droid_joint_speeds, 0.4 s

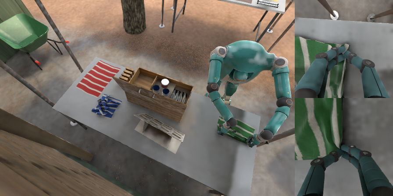R joints 96 23 -72 47 80 -80 52, 620 -52 25, 0 0 -100, 99 -15 0, 0, tips 0 -10 144, 12 1 146, -12 2 146. L joints 90 35 -65 45 -102 81 19, 652 188 23, 1 -1 -100, 99 -15 1, 0, tips 0 7 145, 12 -4 146, -12 -4 146. Torso joints 425. Base. Camera 1183 -512 1382, -46 -17 -87, -29 96 -3

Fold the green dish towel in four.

[0.03, 0.04, 0.02, 0.06, 0.01, -0.05, 0.02, 1.00, 0.000, 0.000, 0.000, 0.000, 0.000, 0.000, 0.000, 0.000, 0.000, 0.02, 0.04, 0.01, 0.06, 0.01, 0.04, 0.03, 1.00, 0.000, 0.000, 0.000, 0.000, 0.000, 0.000, 0.000, 0.000, 0.000, 0.000, 0.000, 0.000, 0.000]
